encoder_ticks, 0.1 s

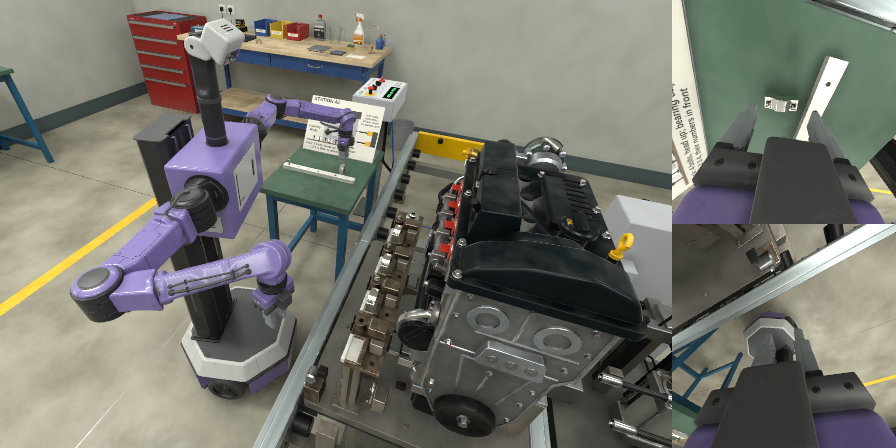R joints 98 109 88 134 53 117 -163, 319 -410 175, 0 0 -100, -50 -86 0, 30. L joints 54 92 114 78 66 94 127, 399 646 88, 0 -1 -100, -19 -98 0, 73. Torso joints 667. Base. Camera 497 -939 920, -6 78 -62, 99 11 5
3159,3284,3044,3577,2649,3378,193,30,2662,3100,3340,2937,2802,3112,3491,73,667,0,0,2048

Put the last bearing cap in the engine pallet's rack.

3159,3283,3044,3576,2649,3378,193,30,2661,3101,3334,2933,2803,3104,3518,73,667,0,0,2048
